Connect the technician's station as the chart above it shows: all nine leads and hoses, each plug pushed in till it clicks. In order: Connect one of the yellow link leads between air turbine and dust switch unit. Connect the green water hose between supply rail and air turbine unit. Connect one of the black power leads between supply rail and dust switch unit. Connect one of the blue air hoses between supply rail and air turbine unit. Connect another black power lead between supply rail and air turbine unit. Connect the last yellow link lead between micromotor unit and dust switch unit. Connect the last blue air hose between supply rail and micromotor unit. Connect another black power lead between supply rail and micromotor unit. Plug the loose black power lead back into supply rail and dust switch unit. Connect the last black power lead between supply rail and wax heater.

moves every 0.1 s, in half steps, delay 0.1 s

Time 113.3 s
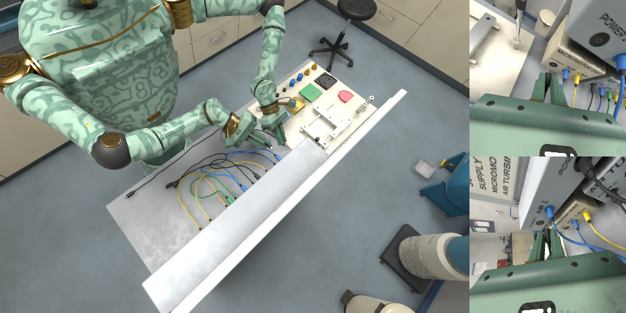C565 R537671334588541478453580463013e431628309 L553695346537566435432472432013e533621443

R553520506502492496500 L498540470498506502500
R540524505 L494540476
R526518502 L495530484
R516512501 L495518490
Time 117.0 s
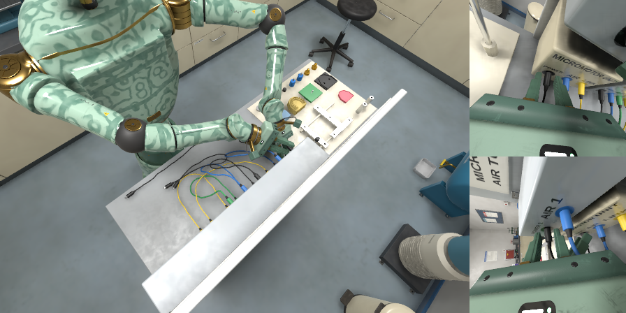C565 R552676332592536485461584462025e436634320 L556705336534565432428472437026e533628432

hold
R490496501 L494492506
R478492506 L489486517
R463484509 L484476529
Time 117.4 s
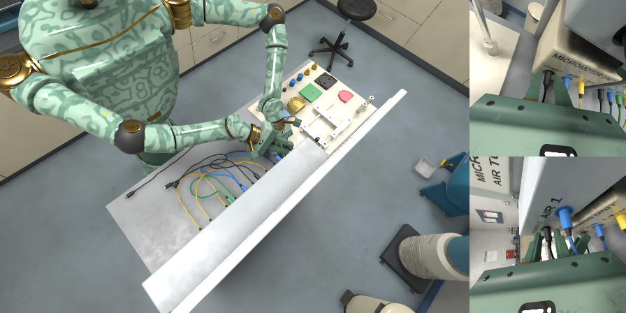C565 R550675332592536485461584462025e435633317 L555704337534566433428472437026e534627434

R449478516498502502500 L479466540
R437478515496508506500 L476462550502498500500
R431486515495516508500 L478462554502494500500
R426494507491524513500 L482466551502490500500
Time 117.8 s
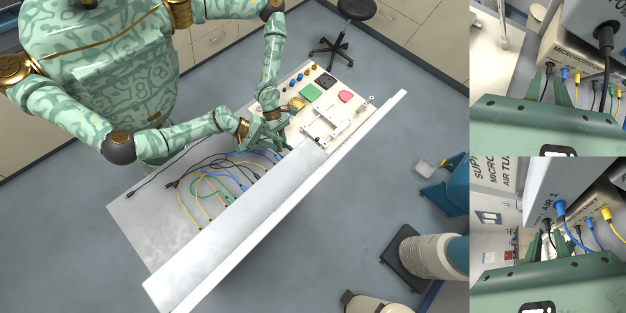C565 R538671335590539479456581462025e431631309 L551696347535566434429473435026e533623445

R426504499489530519500e500496498 L487468547504488500500
R423508494492534521500e502498504 L489472541504486500500
R423510492492536523500e505506510 L489474537504486498500
R423512490494536523500e505514512 L490478533504486498500e490504529
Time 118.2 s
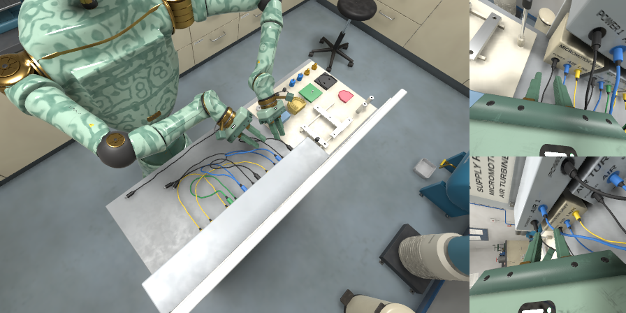C565 R522672335577548458438572469025e430631308 L548691356542567439435475428026e531620453

R425514490494536523500e505516514 L490480529504486498500
R425518488496536524500 L490484525504486498500
R425520488498536524500 L492486521504488498500
R427520485500536524500 L491490515504488498500
